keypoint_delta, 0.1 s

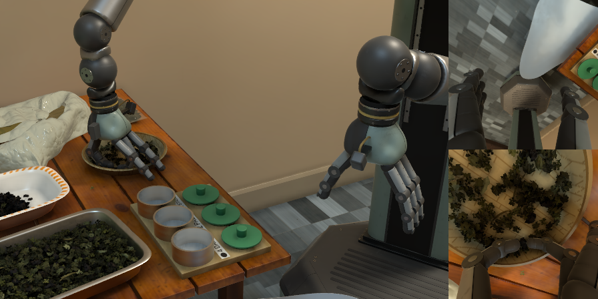R -237 720 1288, 9 100 -3, 91 -9 -41, 10, tips 0 -14 128, 23 103 129, 0 13 131, -23 103 129. L 227 562 900, 0 100 0, -85 0 53, 126, tips 0 76 145, 23 -74 147, 0 -74 147, -23 -74 147. Base. Camera 724, 0 46 89, 100 0 0

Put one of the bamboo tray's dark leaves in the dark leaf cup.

R500500498509500495490502503t500504501i500500500m500495500r500500500 L500500500500500500500500500 B500500500
